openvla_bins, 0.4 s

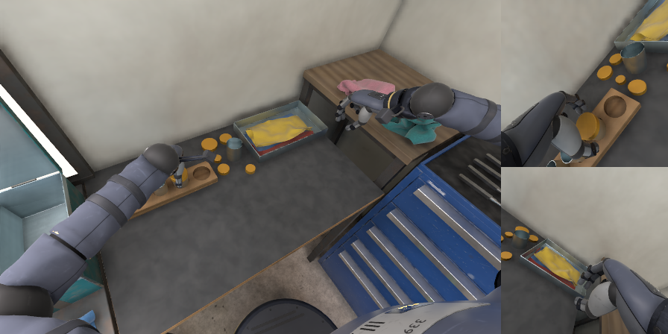R 276 -132 692, -18 44 88, -48 -82 31, 23, tips 15 28 125, 24 66 126, 6 65 125, -10 40 66, -21 39 60. L -214 17 712, -10 59 80, 22 80 -56, 65, tips 15 -7 124, 24 -86 126, 7 -87 126, -10 -40 65, -21 -39 59. Base. Camera 665, 8 -60 -80

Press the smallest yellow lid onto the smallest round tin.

128 128 128 128 128 128 60 128 128 128 128 128 128 128 128 128 128 128 128 128 128 128 129 119 116 128 128 128 171 128 128 128 128 128 128 128 128 127 128 128 129 128 129 128 128 128 128
